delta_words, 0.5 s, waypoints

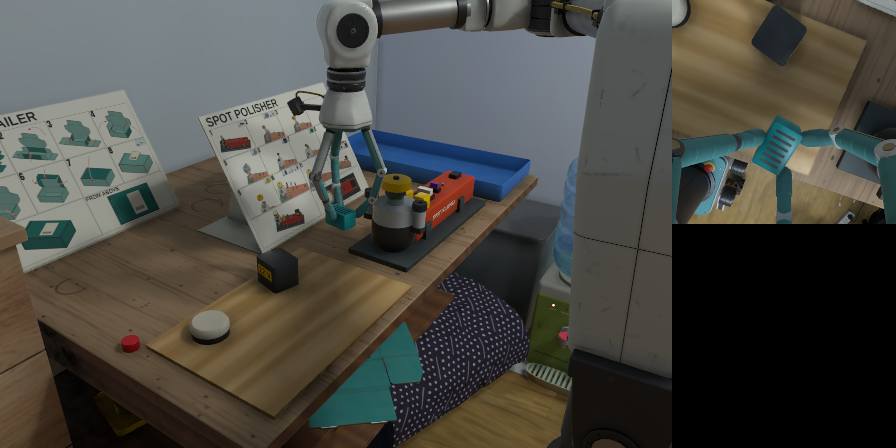R 15 383 847, -1 100 -1, 70 1 71, 35, tips 0 -26 199, 20 12 199, -20 12 199. Base. Camera 1297, 0 44 90, 100 0 0

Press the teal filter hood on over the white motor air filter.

R right 111 up 66 away 162 ccw 6 tipright 1 close 15t500511497i491490497m508491497 B500500500
